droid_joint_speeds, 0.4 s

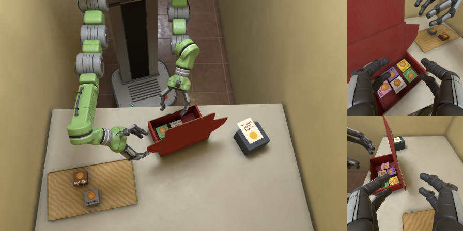R joints 16 68 21 17 98 -126 55, 734 -179 244, 19 76 -62, 97 -24 0, 63, tips 18 -39 147, 18 39 147, -18 39 147, -18 -39 147. L joints -15 4 51 87 54 -116 117, 612 -12 214, 63 -44 -64, -57 -82 0, 68, tips 18 42 147, 18 -42 147, -18 -42 147, -18 42 147. Torso joints 599. Base. Camera 1113 -237 1288, -40 18 -90, 33 94 5

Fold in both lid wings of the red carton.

[0.00, 0.01, -0.02, 0.03, 0.01, -0.02, 0.02, 0.50, 0.000, 0.000, 0.000, 0.000, 0.000, 0.000, 0.000, 0.000, 0.000, 0.000, 0.000, 0.000, 0.00, 0.02, -0.01, 0.01, 0.02, -0.03, 0.02, 0.46, 0.000, 0.000, 0.000, 0.000, 0.000, 0.000, 0.000, 0.000, 0.000, 0.000, 0.000, 0.000, -0.026, 0.000, 0.000, 0.000]
